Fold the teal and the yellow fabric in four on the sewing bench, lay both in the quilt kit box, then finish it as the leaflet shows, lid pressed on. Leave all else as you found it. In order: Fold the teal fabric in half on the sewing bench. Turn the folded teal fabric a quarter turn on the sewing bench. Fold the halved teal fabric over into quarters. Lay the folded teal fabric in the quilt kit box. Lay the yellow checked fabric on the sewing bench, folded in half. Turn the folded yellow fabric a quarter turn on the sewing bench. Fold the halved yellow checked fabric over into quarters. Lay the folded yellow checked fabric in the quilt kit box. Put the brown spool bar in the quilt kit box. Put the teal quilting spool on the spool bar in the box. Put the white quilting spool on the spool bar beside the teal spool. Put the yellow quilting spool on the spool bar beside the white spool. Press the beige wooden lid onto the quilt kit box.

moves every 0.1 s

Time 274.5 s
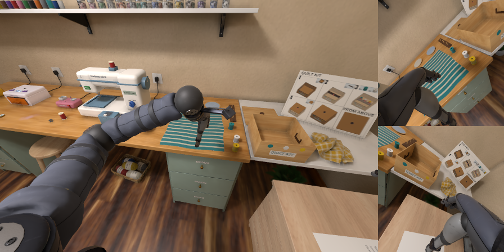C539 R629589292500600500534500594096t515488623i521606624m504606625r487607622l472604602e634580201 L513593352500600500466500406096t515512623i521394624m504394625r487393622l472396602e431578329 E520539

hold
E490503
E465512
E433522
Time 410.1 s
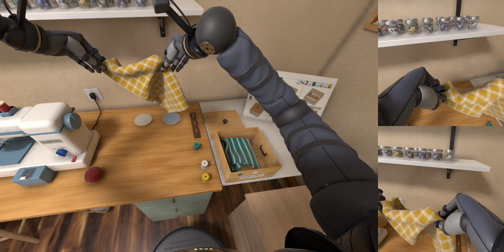C548 R481551358441579517500480598000t516538625i522550626m506548626r487547622l472549609e573570321 L436551355556580520523508403000t513461624i522450626m503451625r487453621l473451609e370550262 E492548

R502497501500500498500 L509536499503498484500e491520481
R501497501500500498500 L510538498503498482500
R502497501500500498500 L513539498503499482500
R502497502 L517539499503499482500
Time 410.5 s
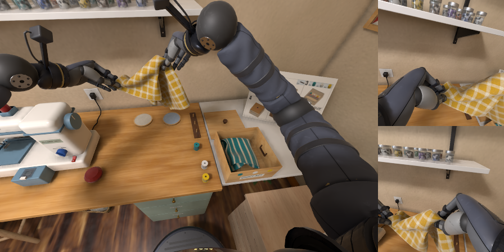C548 R482550358444581517500480598000t516538625i522551626m506548626r487547622l472549609e573568322 L441566355573563525527506404000t513460624i522450626m503451625r487453621l473451609e368559255 E492548

R502497502501501499500 L521540500503498482500
R502497502501501498500 L525542499503498482500
R501496502 L528541499503499482500
R501496502500500498500 L530539499503499482500
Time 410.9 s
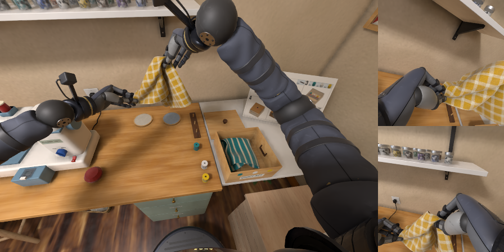C548 R483549359445582518500479598000t516538625i522550626m506548626r487547622l472549609e572566322 L452583355587541529530503405000t513460624i522450626m503451626r487453621l473451609e369571254 E492548

R502497502 L527534500503499485500
R502497501500500499500 L521527500502499488500
L511515500501499493500t505477489i498512494m501503497r500494501l499495500
L504506500t503498497i499495499m501490499r500489501l498485501
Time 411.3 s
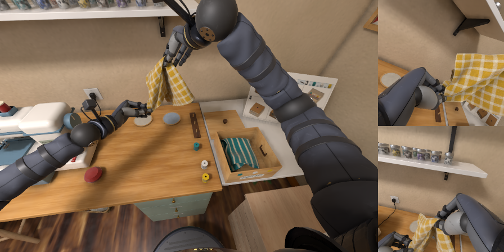C548 R483548360447583518500479598000t516538625i522551626m506548626r487547622l472549609e572565322 L461593355592524530531501405000t513460624i522450626m503451626r487453621l473451609e375588254 E492548

Lt502514500i499488499m501482500r500480500l499477501
Lt502518501i499484500r500486500l500484500
R500500500 Lt500517502i499484500m500488500r501492499l501493499
Lt500507501i500492500m500495500r500495500l501497499
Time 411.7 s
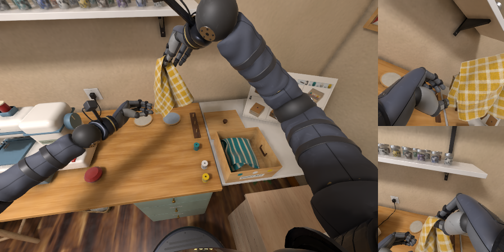C548 R483548360447583518500479598000t516538625i522551626m506548626r487547622l472549609e572565322 L461594355592524531532501405027t515475624i521433625m504432625r487434622l472430610e376589254 E492548

Lr500496500l501498499
Lt500499500
hold
L498500499t500502500i500498500m500498500r500497500l500498500
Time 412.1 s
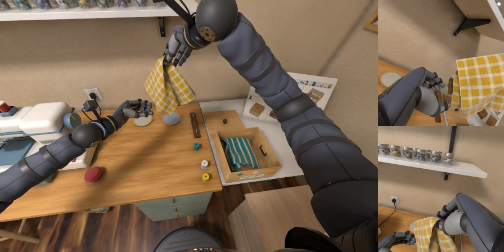C548 R483548360447583518500479598000t516538625i522551626m506548626r487547622l472549609e572565322 L461594355592524531532501405031t515476625i521430625m504430625r487430622l473428609e376589254 E492548

L488500496
L477501492t500504500i500497500m500497500r500496500l500496500
L468501489t500503500i500497500m500497500r500497500l500496500
L466502488t500503500i500497500m500497500r500497500
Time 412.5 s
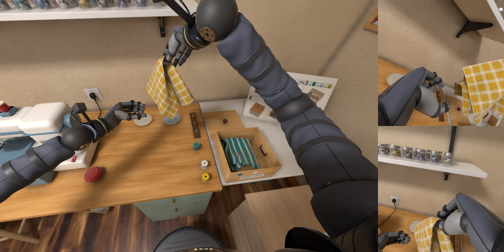C548 R483548360447583518500479598000t516538625i522551626m506549626r487547622l472549609e572565322 L453594352592524531532500405037t515479625i521427625m504427625r487426622l473424609e371583248 E492548

L468502490t500503500i500497500m500497500r500497500l500497500
L473502492t500503500
L484500495
Lm500499500
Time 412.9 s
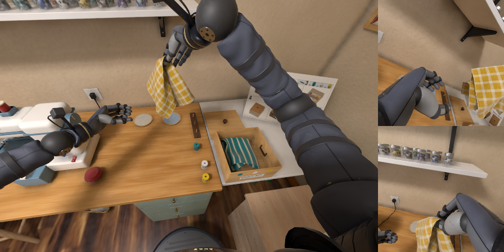C548 R483548360447583518500479598000t516538625i522551626m506548626r487547622l472549609e572565322 L441595349592524531532501405043t515482625i521424625m504424625r487423622l473422609e366572243 E492548

L500500499
hold
hold
hold
